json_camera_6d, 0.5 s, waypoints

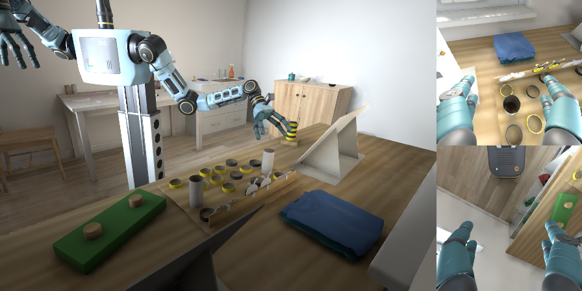R -599 -242 671, -3 92 39, 95 15 -28, 112, tips 19 -66 131, 19 66 131, -19 66 131, -19 -66 131. L 218 -52 902, 32 85 -41, -90 14 -40, 111, tips 19 63 131, 19 -64 131, -19 -64 131, -19 64 131. Base. Camera 478, 3 -92 -39
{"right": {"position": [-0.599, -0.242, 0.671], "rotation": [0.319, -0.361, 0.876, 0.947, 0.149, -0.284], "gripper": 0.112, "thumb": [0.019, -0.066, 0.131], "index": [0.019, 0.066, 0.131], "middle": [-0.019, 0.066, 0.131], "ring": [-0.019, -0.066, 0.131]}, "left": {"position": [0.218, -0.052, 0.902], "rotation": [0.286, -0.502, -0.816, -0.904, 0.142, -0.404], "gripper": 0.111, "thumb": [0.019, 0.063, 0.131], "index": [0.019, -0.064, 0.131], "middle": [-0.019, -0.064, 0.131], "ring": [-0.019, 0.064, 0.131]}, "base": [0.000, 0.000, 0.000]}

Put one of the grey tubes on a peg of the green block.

{"right": {"position": [-0.599, -0.242, 0.671], "rotation": [0.319, -0.360, 0.877, 0.947, 0.148, -0.284], "gripper": 0.112, "thumb": [0.019, -0.066, 0.131], "index": [0.019, 0.066, 0.131], "middle": [-0.019, 0.066, 0.131], "ring": [-0.019, -0.066, 0.131]}, "left": {"position": [0.214, -0.038, 0.908], "rotation": [0.286, -0.502, -0.816, -0.904, 0.141, -0.404], "gripper": 0.068, "thumb": [0.019, 0.041, 0.131], "index": [0.019, -0.042, 0.131], "middle": [-0.019, -0.042, 0.131], "ring": [-0.019, 0.042, 0.131]}, "base": [0.000, 0.000, 0.000]}
